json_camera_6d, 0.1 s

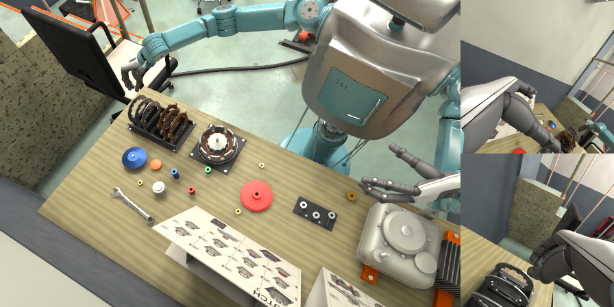R -373 -256 1033, -15 68 72, -88 -42 21, 11, tips 15 34 124, 24 60 125, 6 60 125. L 317 24 559, -70 -48 53, 70 -60 37, 96, tips 15 12 123, 21 -106 124, 4 -106 125. Base. Camera 977, -1 -44 -90
{"right": {"position": [-0.373, -0.256, 1.033], "rotation": [-0.450, 0.603, -0.659, -0.880, -0.423, 0.214], "gripper": 0.011, "thumb": [0.015, 0.034, 0.124], "index": [0.024, 0.060, 0.125], "middle": [0.006, 0.060, 0.125]}, "left": {"position": [0.317, 0.024, 0.559], "rotation": [-0.140, -0.635, -0.759, 0.704, -0.603, 0.375], "gripper": 0.096, "thumb": [0.015, 0.012, 0.123], "index": [0.021, -0.106, 0.124], "middle": [0.004, -0.106, 0.125]}, "base": [0.000, 0.000, 0.000]}

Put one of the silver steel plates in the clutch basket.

{"right": {"position": [-0.374, -0.241, 1.047], "rotation": [-0.446, 0.599, -0.665, -0.880, -0.427, 0.206], "gripper": 0.011, "thumb": [0.015, 0.034, 0.124], "index": [0.024, 0.060, 0.125], "middle": [0.006, 0.060, 0.125]}, "left": {"position": [0.317, 0.024, 0.559], "rotation": [-0.140, -0.635, -0.759, 0.704, -0.603, 0.375], "gripper": 0.096, "thumb": [0.015, 0.012, 0.123], "index": [0.021, -0.106, 0.124], "middle": [0.004, -0.106, 0.125]}, "base": [0.000, 0.000, 0.000]}
